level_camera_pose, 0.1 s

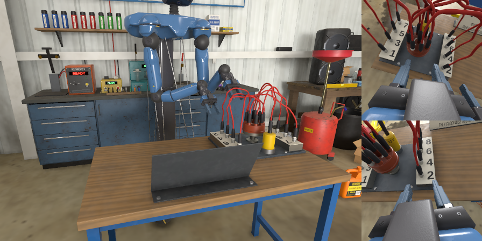R 204 358 1319, 29 64 -71, -93 0 -37, 53. L 347 271 1342, 27 71 -65, -93 0 -38, 54. Base. Camera 515, 0 30 96, 100 0 0
R551590580529564429407500463053 L587568585527571435407500462054 B500500500

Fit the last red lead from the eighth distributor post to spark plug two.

R550590581528564429407500463057 L585567588527571435407500462058
